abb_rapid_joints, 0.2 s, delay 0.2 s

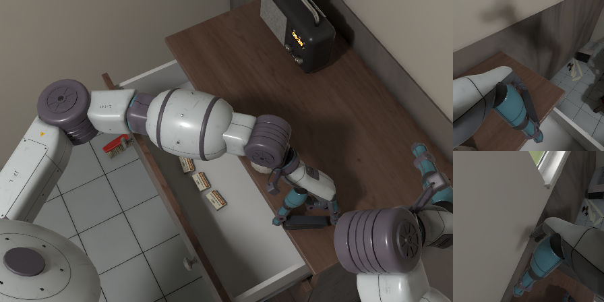R joints 88 102 0 123 -105 105 -26, 508 -592 1328, 92 -2 -40, -21 -88 -43, 119, tips 21 -14 152, 30 130 154, 6 130 155. L joints 130 -1 -85 90 96 -60 27, 551 -389 930, -32 0 -95, -33 94 11, 79, tips 21 9 153, 21 -125 154, 8 -54 93. Torso joints 273. Camera 44 -377 2102, 47 16 -87, 29 -96 -3
T_ROB_R: MoveAbsJ [87.7,102.4,0.0,122.7,-105.5,104.5,-26.3], vmax, fine, tool0;
T_ROB_R: g_MoveTo 119.0;
T_ROB_R: Set_thumb [21.3,-13.6,151.9];
T_ROB_R: Set_index [30.0,129.6,153.6];
T_ROB_R: Set_middle [5.7,130.2,154.5];
T_ROB_L: MoveAbsJ [129.8,-1.2,-85.3,89.9,96.0,-60.4,26.7], vmax, fine, tool0;
T_ROB_L: g_MoveTo 78.7;
T_ROB_L: Set_thumb [21.3,9.4,153.0];
T_ROB_L: Set_index [21.1,-125.1,153.9];
T_ROB_L: Set_middle [8.4,-54.3,92.7];
Set_torso [273.0];

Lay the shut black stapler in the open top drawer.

T_ROB_R: MoveAbsJ [87.6,102.5,0.1,122.7,-105.5,104.5,-26.3], vmax, fine, tool0;
T_ROB_L: MoveAbsJ [129.8,-1.1,-85.4,90.1,95.8,-60.3,27.3], vmax, fine, tool0;
T_ROB_L: g_MoveTo 71.5;
T_ROB_L: Set_thumb [21.3,3.4,153.0];
T_ROB_L: Set_index [21.1,-118.1,154.0];
T_ROB_L: Set_middle [8.4,-54.2,92.6];
